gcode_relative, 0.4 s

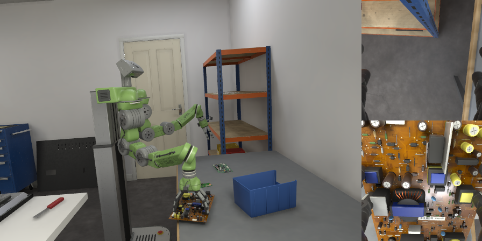R 370 -504 29, 0 -1 -100, -97 25 0, 126, tips 18 -70 148, 18 73 146, -18 68 146, -18 -65 147. L 590 471 155, 37 20 -91, 3 -98 -20, 126, tips 18 74 147, 18 -74 147, -18 -74 147, -18 74 147. Camera 339 -1460 555, 1 99 -14, 100 -2 -7

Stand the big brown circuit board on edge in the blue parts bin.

T1 G91 G1 X-0.2 Y0.4 Z28.4 A0.0 B0.0 C0.0 S112.0
T2 G91 G1 X-0.4 Y0.3 Z0.1
